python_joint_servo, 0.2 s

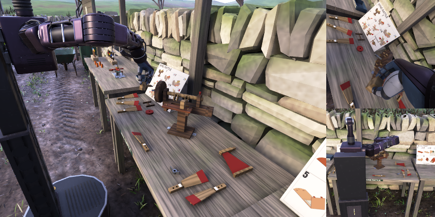R joints 110 64 -120 113 77 -57 33, 469 -248 324, -19 -13 -97, 93 30 -23, 20, tips 13 21 104, 20 54 105, 6 54 106, -8 35 47, -18 35 43. Torso joints 809. Base. Camera 41 -1032 617, 52 73 -44, 82 -57 3
arm.servo_j([1.925, 1.121, -2.091, 1.980, 1.346, -0.998, 0.583])
arm.gripper.move(0.020)
arm.move_thumb(0.013, 0.021, 0.104)
arm.move_index(0.020, 0.054, 0.105)
arm.move_middle(0.006, 0.054, 0.106)
arm.move_ring(-0.008, 0.035, 0.047)
arm.move_little(-0.018, 0.035, 0.043)
torso.move(0.809)
base.move(0.000, 0.000, 0.000)

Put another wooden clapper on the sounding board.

arm.servo_j([1.895, 1.119, -2.031, 1.697, 1.629, -0.947, 0.151])
arm.gripper.move(0.006)
arm.move_thumb(0.015, 0.044, 0.097)
arm.move_index(0.018, 0.044, 0.101)
arm.move_middle(0.004, 0.041, 0.100)
arm.move_ring(-0.009, 0.034, 0.048)
